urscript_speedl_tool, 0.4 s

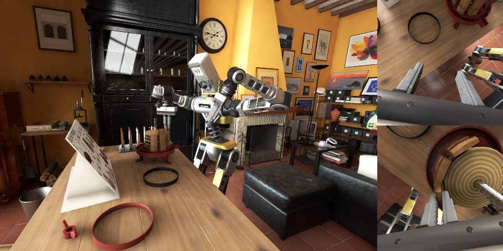R -123 213 1018, 0 100 0, -97 0 25, 10. L 107 119 790, -43 88 20, 41 0 91, 62. Base. Camera 425, 0 20 98, 100 -2 0

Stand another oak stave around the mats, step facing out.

speedl(in_tool([0.001, -0.001, 0.026, 0.00, 0.00, 0.00]), a=5) # right
rq_move(255) # right
speedl(in_tool([0.000, 0.000, 0.000, 0.00, 0.00, 0.00]), a=5) # left
rq_move(112) # left
set_base([0.000, 0.000, 0.000])
